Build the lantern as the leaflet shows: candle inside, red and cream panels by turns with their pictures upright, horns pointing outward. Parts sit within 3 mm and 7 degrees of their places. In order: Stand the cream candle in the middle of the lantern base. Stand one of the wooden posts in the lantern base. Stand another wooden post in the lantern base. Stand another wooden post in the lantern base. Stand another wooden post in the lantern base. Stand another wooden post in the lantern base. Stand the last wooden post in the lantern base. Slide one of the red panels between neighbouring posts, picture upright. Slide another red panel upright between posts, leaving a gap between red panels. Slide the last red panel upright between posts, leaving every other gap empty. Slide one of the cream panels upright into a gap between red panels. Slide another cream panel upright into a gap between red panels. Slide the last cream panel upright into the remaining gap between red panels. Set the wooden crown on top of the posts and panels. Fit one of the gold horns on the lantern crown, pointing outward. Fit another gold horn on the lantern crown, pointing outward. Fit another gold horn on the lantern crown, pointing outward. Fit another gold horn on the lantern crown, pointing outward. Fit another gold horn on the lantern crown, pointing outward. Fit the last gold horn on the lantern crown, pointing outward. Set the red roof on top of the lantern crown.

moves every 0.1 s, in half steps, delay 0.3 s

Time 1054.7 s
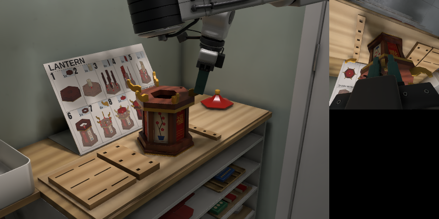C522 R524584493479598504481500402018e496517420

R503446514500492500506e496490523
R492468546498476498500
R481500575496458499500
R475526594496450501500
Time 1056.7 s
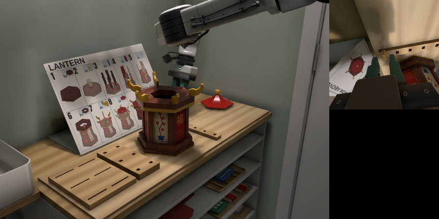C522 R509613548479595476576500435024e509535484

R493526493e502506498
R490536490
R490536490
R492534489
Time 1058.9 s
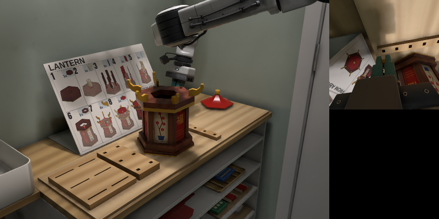C522 R507607544479595477575500434007e504530478

R522414423505498493500e464444427
R524436422505500493500e470448426
R524460429505500493500e478452433
R519484446503500493500e487472450
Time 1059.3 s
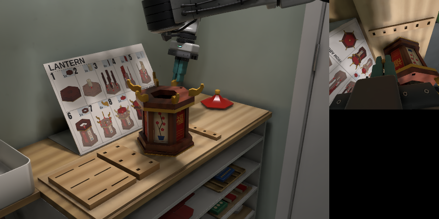C522 R511585533482596481575501434007e496518463

R512500463e491492463
R505506483502500498500e496500480
hold
hold
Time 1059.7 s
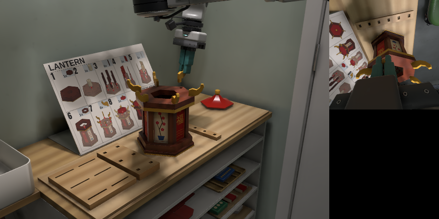C522 R515578519486598484575500434007e493512452

R502500500
R502500500
R500506500
R500514500
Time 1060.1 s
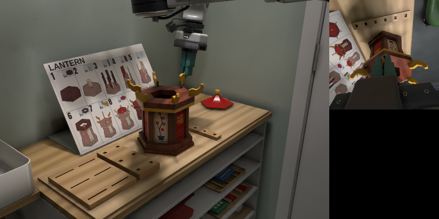C522 R516578518486598485575500434007e493512451

R500516500
R500514500
R500512500
R500512500
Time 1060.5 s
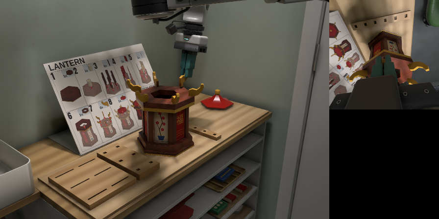C522 R516581518486598485575500434007e493514451

R500512500
R502510500
hold
R500502500
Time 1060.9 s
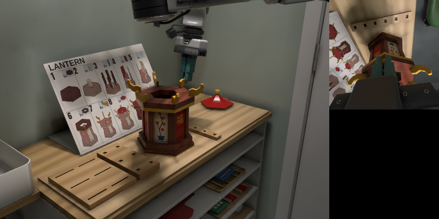C522 R516584518486598485575500434007e494515451

hold
hold
R500502500500500500511
hold
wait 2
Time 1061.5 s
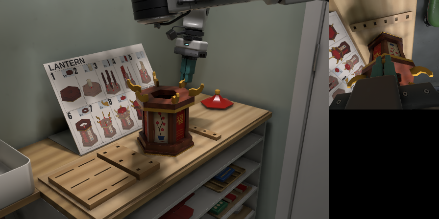C522 R516584518486598484575500434007e494516451

hold
hold
hold
hold
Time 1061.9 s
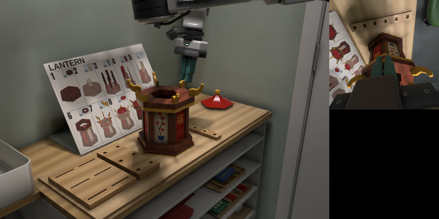C522 R516584518486598484575500434016e494516451

R505480503
R507464507
R511456516502498500500
R520460531502496498524
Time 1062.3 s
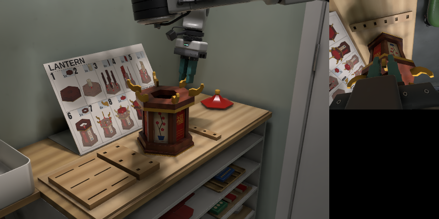C522 R516583518486598484575500434018e494515451

R535482559504494497500e511494559
R550510584508490497500
R559530599509488494500
R562538605509488494500
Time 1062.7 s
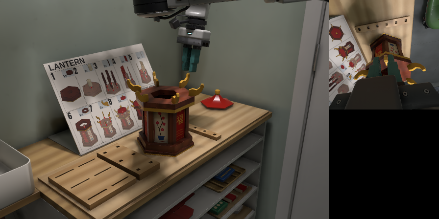C522 R520576526488598486577500436019e494512459

R562542605509488494500e546532593
R560546605509488494500e548526587
R560550603509486494500
R559554601509488496500
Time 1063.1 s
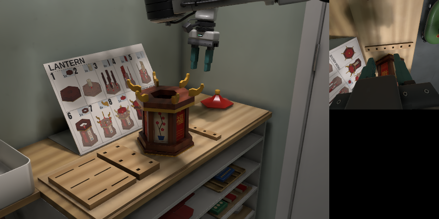C522 R533583548493599491582501443042e502519479

R556560597509488496500
R553564592509488494500
R544566573507490495500e560528552
R532562555506494497500e552524539
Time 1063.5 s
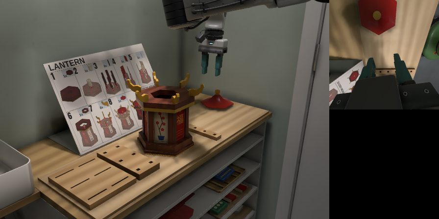C522 R545595570497600496587501451042e515527496

R516550534506496499500
R507538517
R501520506
R502508502
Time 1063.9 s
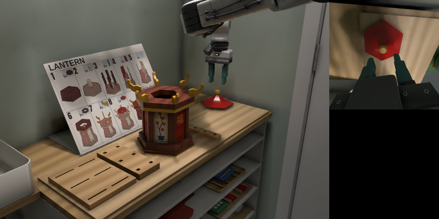C522 R552608582500600499590500456042e526533506

hold
hold
R500516500
R498532500500500500460
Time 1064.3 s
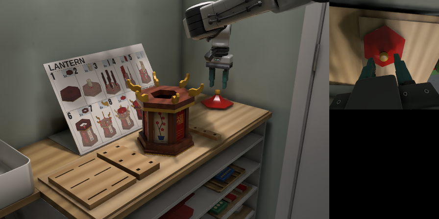C522 R552610583500600500590500456042e527534506

R500536500500500500460
R500528498500500500460
R500518500
R500508500
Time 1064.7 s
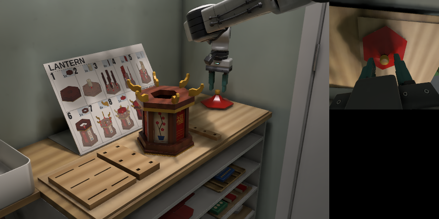C522 R552616583500600500590500456042e529537506

R500502500500500500462
hold
hold
hold
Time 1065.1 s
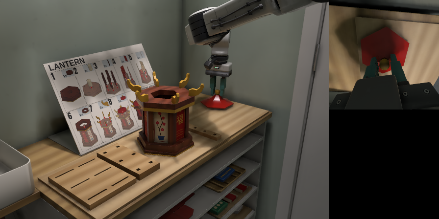C522 R552618583500600500590500456021e530538506

hold
R502496500
R502484500
R500466500
R498448498
R497434494e475464496
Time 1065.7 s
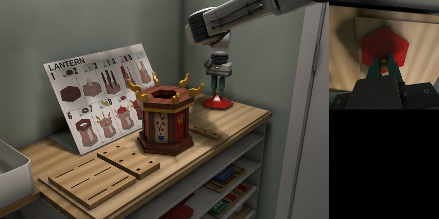C522 R552617583500600500590500456020e530538506

R492414487e464454490
R484398477e456454480
R472390458e445452465
R463392442e436450449
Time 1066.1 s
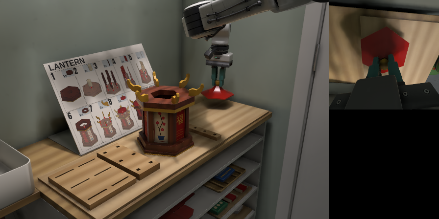C522 R551603582500600500590501456020e524531505

R454402429e434456437
R446412418e436462426
R441424409e437468414
R436436404e442474407
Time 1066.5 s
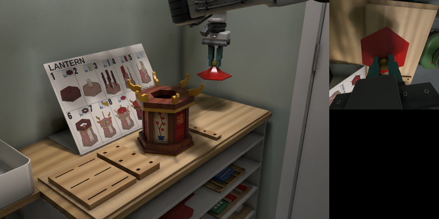C522 R544581570499600501590501456020e511521494

R435448398e447476398
R432456397e454480391
R430466393e463490387
R429476391e469492378
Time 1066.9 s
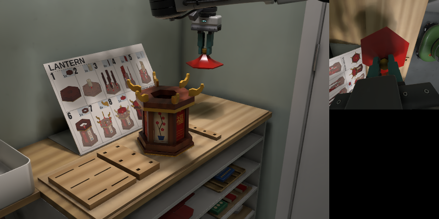C522 R531567550500600501590501456020e499515474

R427484389e479496376
R427492391e489500376
R430506393e499506374
R432516397500502500500e508510379
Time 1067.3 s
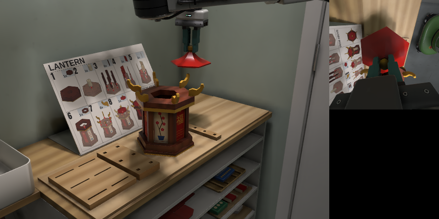C522 R516562526499600500590501456020e493513448

R441528411e514516400
R455538431e516520422
R474540458e512518457
R488532480
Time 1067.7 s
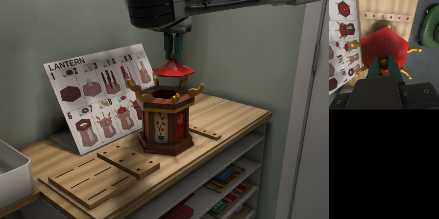C522 R503565505500600501590501456020e495515423

R495518495
R498506498
hold
R502498500
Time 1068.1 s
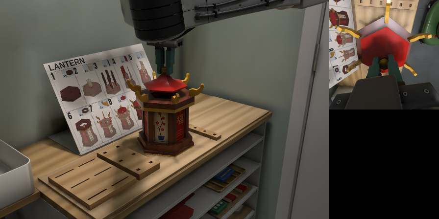C522 R499572499500600500590500456020e497519416

hold
hold
R500510500
R500522500
R500522500
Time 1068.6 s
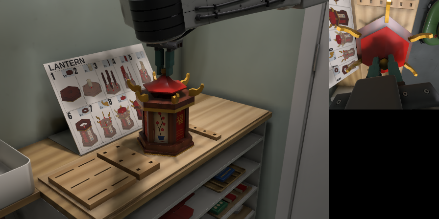C522 R499572499500600500590500456020e497519416

R500516500
R500510500
R500506500
R500506500
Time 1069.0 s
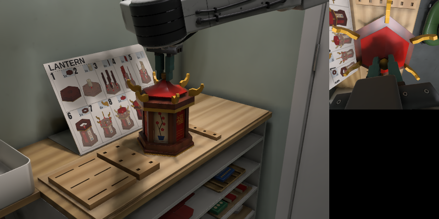C522 R499577499500600500590500456020e498521416

R502506500
hold
hold
R500502500500500500540
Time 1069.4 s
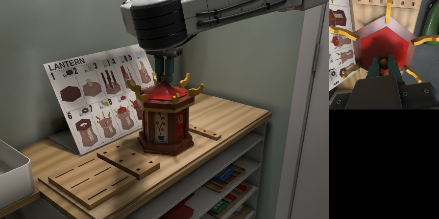C522 R499578499500600500590500456020e498522416

hold
hold
hold
hold
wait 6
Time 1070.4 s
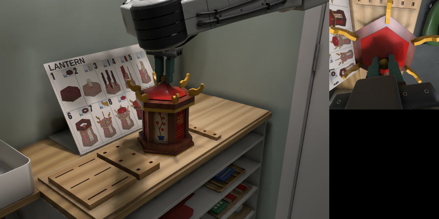C522 R499578499500600500590500456030e498522416

hold
hold
R500490500
R500476500
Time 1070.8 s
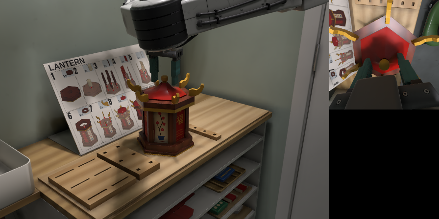C522 R499579499500600500590500456060e498522416

R504460497
R509446494500500500534
R521442480
R540444464e503468471
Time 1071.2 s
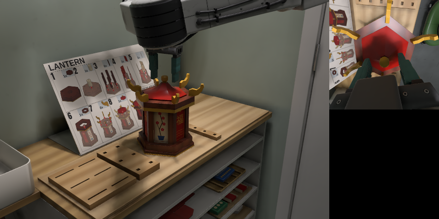C522 R499574499500600500590500456060e497520416

R549452456
R547458457
R537466467e508502478
R523472480
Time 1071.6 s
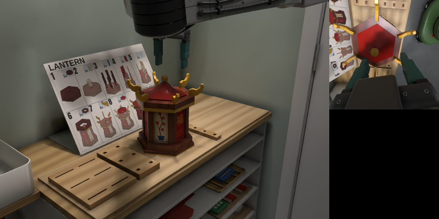C522 R506562492499600501590501456079e498514411

R512482490
hold
hold
hold
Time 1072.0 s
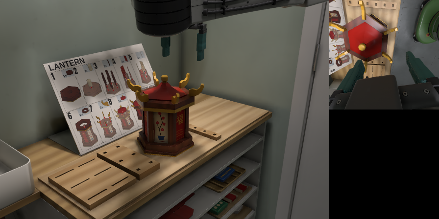C522 R512556487499600501590501456094e499513407

hold
hold
hold
hold
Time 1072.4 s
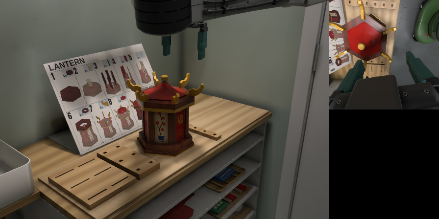C522 R512556487500600500590500456094e499513407

hold
hold
hold
hold
